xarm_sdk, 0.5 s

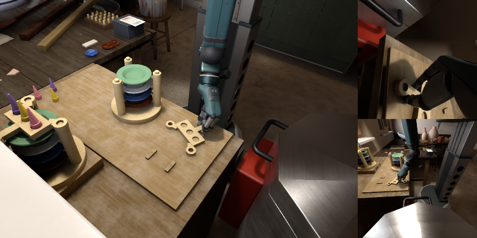R 426 217 747, 22 -18 -96, 62 78 0, 7, tips 14 29 125, 16 59 126, 7 44 68. Camera 912 448 1294, -60 -40 -70, -60 80 5
arm.set_servo_cartesian([426.0, 216.7, 747.5, 179.9, 16.5, 141.3])
arm.set_gripper_position(64)
arm.move_thumb(13.6, 28.9, 124.9)
arm.move_index(15.7, 58.6, 125.6)
arm.move_middle(6.6, 43.6, 68.3)

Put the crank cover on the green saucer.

arm.set_servo_cartesian([441.4, 228.2, 747.2, 180.0, 0.1, 118.4])
arm.set_gripper_position(0)
arm.move_thumb(16.7, 35.8, 122.9)
arm.move_index(15.7, 56.5, 125.0)
arm.move_middle(6.6, 43.6, 67.3)
